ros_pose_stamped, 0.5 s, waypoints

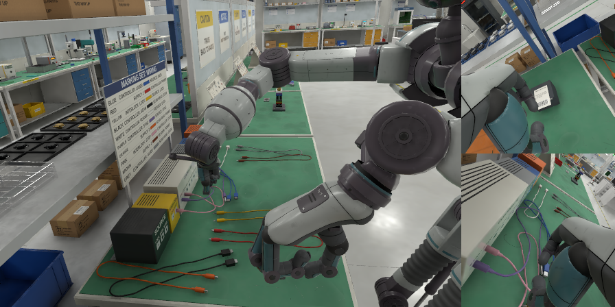R 736 -134 90, 2 -3 -100, -7 -100 3, 10, tips 24 37 133, 26 80 135, 8 54 93. L 467 494 309, 1 0 -100, -98 -18 -1, 10, tips 24 -37 133, 26 -80 135, 9 -54 93. Base. Camera 495 863 675, 14 -90 -40, -99 -14 -5
right_pose: {position: {x: 0.7359, y: -0.1336, z: 0.0895}, orientation: {x: 0.999, y: -0.033, z: 0.008, w: 0.017}}
right_gripper: {position: 0.0102}
right_thumb: {thumb_x: 0.0239, thumb_y: 0.0366, thumb_z: 0.1334}
right_index: {index_x: 0.0260, index_y: 0.0799, index_z: 0.1349}
right_middle: {middle_x: 0.0083, middle_y: 0.0545, middle_z: 0.0928}
left_pose: {position: {x: 0.4667, y: 0.4938, z: 0.3091}, orientation: {x: -0.767, y: 0.642, z: -0.002, w: 0.003}}
left_gripper: {position: 0.0096}
left_thumb: {thumb_x: 0.0240, thumb_y: -0.0371, thumb_z: 0.1329}
left_index: {index_x: 0.0262, index_y: -0.0798, index_z: 0.1354}
left_middle: {middle_x: 0.0087, middle_y: -0.0544, middle_z: 0.0933}
base: {forward: 0.0000, left: 0.0000, turn_left: 0.000}

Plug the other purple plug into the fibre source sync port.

right_pose: {position: {x: 0.7230, y: -0.1992, z: 0.0879}, orientation: {x: 0.950, y: 0.313, z: -0.001, w: 0.000}}
right_gripper: {position: 0.0105}
right_thumb: {thumb_x: 0.0240, thumb_y: 0.0363, thumb_z: 0.1329}
right_index: {index_x: 0.0258, index_y: 0.0799, index_z: 0.1349}
right_middle: {middle_x: 0.0085, middle_y: 0.0545, middle_z: 0.0925}
left_pose: {position: {x: 0.4668, y: 0.4933, z: 0.3087}, orientation: {x: -0.767, y: 0.642, z: 0.000, w: 0.004}}
left_gripper: {position: 0.0092}
left_thumb: {thumb_x: 0.0240, thumb_y: -0.0369, thumb_z: 0.1330}
left_index: {index_x: 0.0262, index_y: -0.0799, index_z: 0.1354}
left_middle: {middle_x: 0.0087, middle_y: -0.0544, middle_z: 0.0934}
base: {forward: 0.0002, left: 0.0000, turn_left: 0.000}
